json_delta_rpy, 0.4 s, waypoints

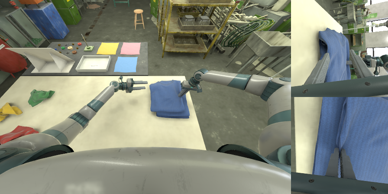R 587 -308 880, 0 24 -97, 0 97 24, 6. L 662 2 931, 29 -91 -30, 9 -28 95, 57. Base. Head 0 58. Camera 125 -1 1599, 53 0 -85, 0 -100 0

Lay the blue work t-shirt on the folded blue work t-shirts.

{"right": {"position": {"x": -1.3, "y": -2.5, "z": 4.9}, "rotation": {"roll": 2.7, "pitch": 0.1, "yaw": 0.0}, "grip": 0.04}, "left": {"position": {"x": 0.3, "y": -0.2, "z": -0.1}}, "base": {"forward": 0.0, "left": -0.1, "turn_left": 0.0}}
